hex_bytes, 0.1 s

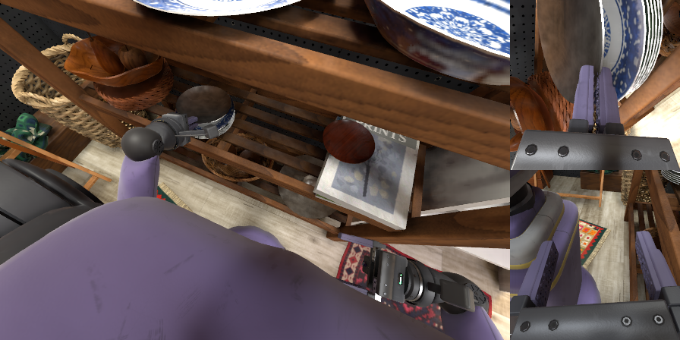R 159 349 -37, -96 7 28, 26 -16 95, 68. L -169 380 293, 19 62 76, -6 78 -62, 3. Camera 966, 0 93 37, 100 0 0

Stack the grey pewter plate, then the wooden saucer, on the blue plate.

8008008008008008000007ED82B81C800800800FE5
